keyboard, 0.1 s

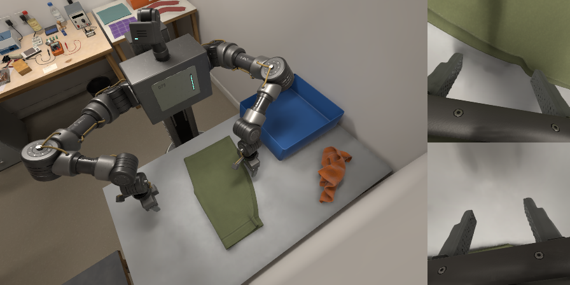R -333 875 266, 0 100 0, -51 0 86, 64. L 76 948 446, 0 100 0, -51 0 86, 90. Camera 996, -8 85 53, 100 9 0

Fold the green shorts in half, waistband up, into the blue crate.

R> d8 f1 w3 z8 L> a2 r1 s1 x18
